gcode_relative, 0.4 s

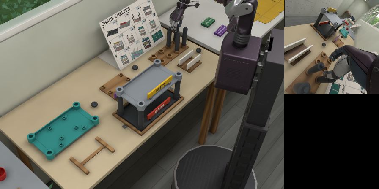R 425 -425 184, 1 -1 -100, 28 96 -1, 41, tips 13 13 104, 20 66 106, 5 66 106, -8 34 55, -18 33 50. Base. Camera 29 1295 1405, 23 -66 -71, -94 -34 1

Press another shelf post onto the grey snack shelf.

G91 G1 X-0.9 Y-1.0 Z-0.4 A0.6 B0.3 C-0.8 S40.0
